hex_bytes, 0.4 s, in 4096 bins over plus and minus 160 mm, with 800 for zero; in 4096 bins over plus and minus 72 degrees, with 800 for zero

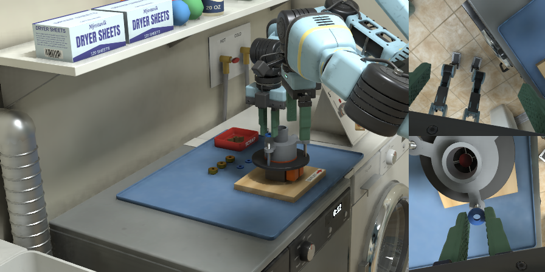R 140 615 1653, 0 100 0, 83 0 -56, 20. L 174 488 1344, 0 100 0, -10 0 100, 110. Base. Camera 794, -2 35 94, 100 5 0

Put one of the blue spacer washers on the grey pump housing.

7E57F8886800800800FFF800800800800800800000800800800
